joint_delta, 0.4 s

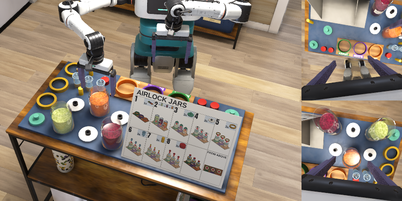R joints 98 43 -87 76 -86 100 -128, 544 -290 156, 0 0 -100, -30 -95 0, 128. L joints 112 11 -84 80 110 -103 73, 441 11 256, 0 0 -100, 0 -100 0, 128. Torso joints 377. Base. Camera 1689 -67 1318, -69 0 -73, -4 100 4

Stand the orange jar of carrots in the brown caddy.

R452514490522480446501500 L500500500500500500500500 B500500500
